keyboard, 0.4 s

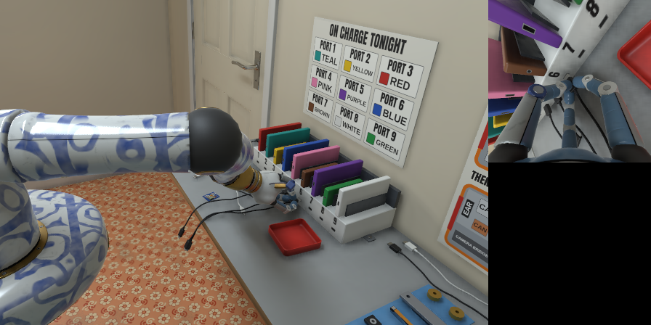R 150 555 828, 72 57 39, -49 82 -29, 7, tips 0 -4 145, 13 7 146, -13 7 146. Base. Camera 1367, 2 47 88, 100 -4 0

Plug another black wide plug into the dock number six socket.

> d1 f1 x7 index 0 1 0
